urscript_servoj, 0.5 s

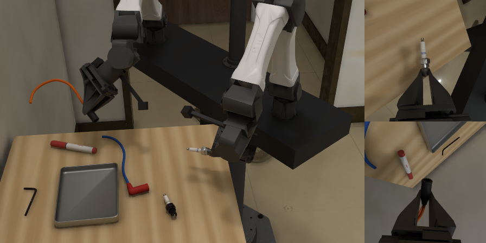R joints 45 40 75 38 138 108, 520 20 129, 75 -30 -60, 67 37 65, 18. L joints -22 18 114 65 72 99, 339 313 75, -15 -39 -91, -80 -49 34, 13. Camera 1035 1066 901, -51 -64 -58, -77 63 -2
servoj([0.7829, 0.6950, 1.3010, 0.6565, 2.4014, 1.8846]) # right
rq_move(192) # right
servoj([-0.3855, 0.3130, 1.9966, 1.1332, 1.2620, 1.7349]) # left
rq_move(212) # left

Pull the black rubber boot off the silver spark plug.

servoj([0.8631, 0.6950, 1.2976, 0.6360, 2.3515, 1.8846]) # right
rq_move(226) # right
servoj([-0.3676, 0.3037, 1.9867, 1.1238, 1.2215, 1.7349]) # left
rq_move(246) # left
